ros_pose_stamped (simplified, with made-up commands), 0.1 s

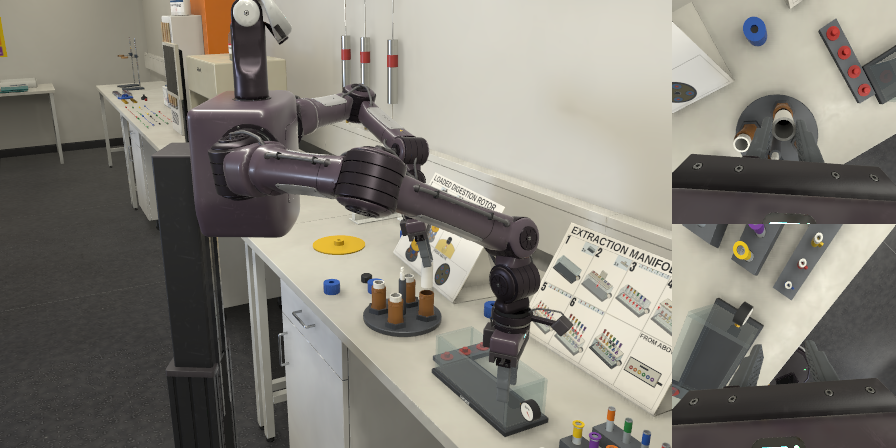R 556 -303 142, 0 0 -100, -37 -93 0, 53. L 436 218 178, 24 -3 -97, -14 -99 0, 28. Base. Camera 355 -1365 810, -9 94 -32, 100 9 -2
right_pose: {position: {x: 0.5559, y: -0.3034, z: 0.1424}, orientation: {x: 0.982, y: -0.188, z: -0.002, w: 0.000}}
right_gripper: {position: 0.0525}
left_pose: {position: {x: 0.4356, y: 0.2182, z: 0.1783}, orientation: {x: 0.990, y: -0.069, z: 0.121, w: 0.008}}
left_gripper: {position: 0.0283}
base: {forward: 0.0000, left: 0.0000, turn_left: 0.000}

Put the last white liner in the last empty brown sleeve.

right_pose: {position: {x: 0.5556, y: -0.3034, z: 0.1424}, orientation: {x: 0.982, y: -0.188, z: -0.002, w: 0.001}}
left_pose: {position: {x: 0.4343, y: 0.2174, z: 0.1685}, orientation: {x: 0.985, y: -0.116, z: 0.124, w: 0.015}}
left_gripper: {position: 0.0000}
base: {forward: -0.0002, left: 0.0001, turn_left: 0.000}
